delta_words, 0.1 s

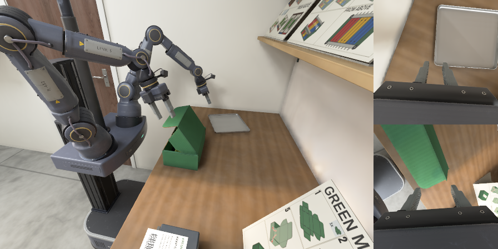R -86 308 611, 38 92 -9, 77 -37 -52, 68. L 150 444 1096, 41 91 3, 7 0 -100, 30. Base. Camera 1381, 0 50 87, 100 0 0

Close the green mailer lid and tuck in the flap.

R right 19 down 6 away 47 tipnear 5 ccw 11 tipright 2 L right 17 down 45 away 6 tipright 1 B500500500
